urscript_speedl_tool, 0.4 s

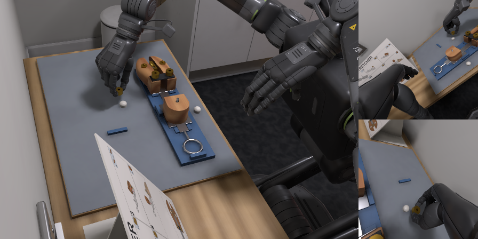R -98 660 771, 0 100 0, -53 0 -85, 5, tips 15 33 124, 15 62 125, 6 44 66, -10 41 58, -21 41 52. L 238 508 597, 0 100 0, 95 0 30, 96, tips 15 12 123, 21 -106 124, 4 -106 125, -13 -107 122, -28 -104 102. Camera 718, 6 70 71, 100 -9 0

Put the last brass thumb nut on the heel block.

speedl(in_tool([0.092, -0.012, -0.040, 0.01, -0.01, -1.42]), a=5) # right
rq_move(255) # right
set_thumb([0.000, 0.000, 0.000]) # right
set_index([0.000, 0.000, 0.000]) # right
set_middle([0.000, 0.003, -0.008]) # right
set_ring([0.000, 0.002, -0.002]) # right
set_little([-0.001, 0.002, -0.002]) # right
speedl(in_tool([0.000, 0.000, 0.000, 0.00, 0.00, 0.00]), a=5) # left
rq_move(0) # left
set_thumb([0.000, 0.000, 0.000]) # left
set_index([0.000, 0.000, 0.000]) # left
set_middle([0.000, 0.000, 0.000]) # left
set_ring([0.000, 0.000, 0.000]) # left
set_little([0.000, 0.000, 0.000]) # left
